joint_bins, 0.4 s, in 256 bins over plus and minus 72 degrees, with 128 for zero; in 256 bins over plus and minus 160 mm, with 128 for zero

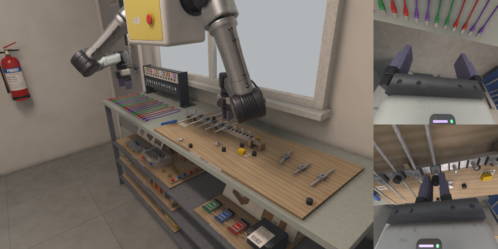R joints -2 27 -51 120 15 -98 58, 238 -113 911, 0 0 -100, -2 -100 0, 17. L joints -51 17 54 117 48 -90 -33, 39 569 991, 0 0 -100, 0 -100 0, 94. Torso joints 558. Base. Camera -559 -888 1337, 54 75 -38, 80 -60 -6

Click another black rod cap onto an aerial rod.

128 128 128 126 127 130 128 0 128 128 128 128 128 128 128 255 128 128 128 128
